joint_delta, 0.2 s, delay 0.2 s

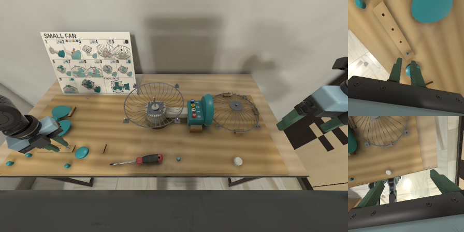R joints 127 79 -81 130 -79 101 -126, 373 -351 225, 1 0 -100, -2 -100 0, 110. L joints 99 86 -82 122 82 -79 -98, 379 427 69, 0 0 -100, 71 -70 0, 20. Torso joints 363. Base. Head 0 55. Camera 202 0 513, 58 0 -82, 0 -100 0

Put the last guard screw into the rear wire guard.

R500499500500500500500500 L483487492472487522488500 B500500500
